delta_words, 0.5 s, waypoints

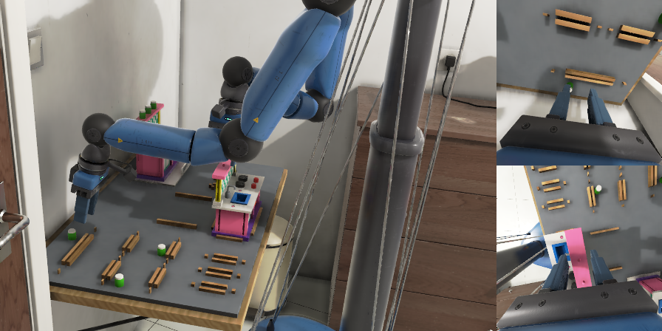R -24 565 1325, -10 98 -16, -98 -7 19, 42. L -347 672 1192, -20 98 3, -18 0 -98, 34. Base. Camera 1536, 3 40 92, 100 -7 0

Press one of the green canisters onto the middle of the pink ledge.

R left 34 up 9 away 88 tipaway 0 open 28 L left 41 down 42 away 29 tipaway 0 B500500500
